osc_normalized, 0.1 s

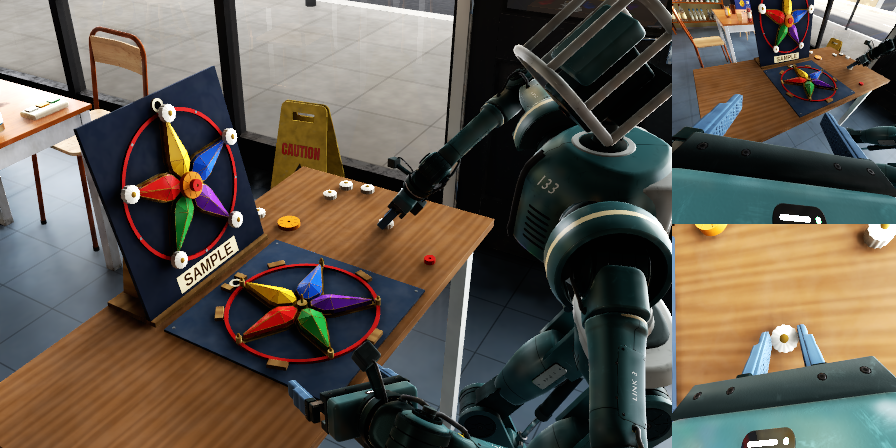R 397 -427 27, 53 -20 -82, -35 -94 0, 37. L 437 421 289, 50 -79 -36, -87 -48 -13, 110. Base. Camera 361 1120 975, 9 -84 -53, -100 -10 -1

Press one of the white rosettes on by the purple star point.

[-0.006, 0.054, 0.108, 0.000, 0.000, 0.000, 0.51, 0.000, 0.000, 0.000, 0.000, 0.000, 0.000, -1.00, 0.000, 0.000, 0.000]
